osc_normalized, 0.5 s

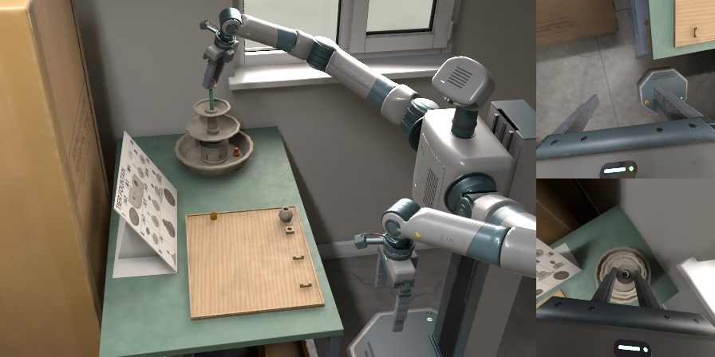R 714 -620 336, 29 -24 -93, -65 -76 -1, 41. L 346 391 233, 0 0 -100, 0 -100 0, 128. Base. Camera 757 1366 1321, -10 -81 -58, -99 12 0

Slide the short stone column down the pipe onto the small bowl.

[0.004, 0.002, -0.148, -0.007, 0.005, -0.012, 0.51, 0.000, 0.000, 0.000, 0.000, 0.000, 0.000, -1.00, 0.000, 0.000, 0.000]
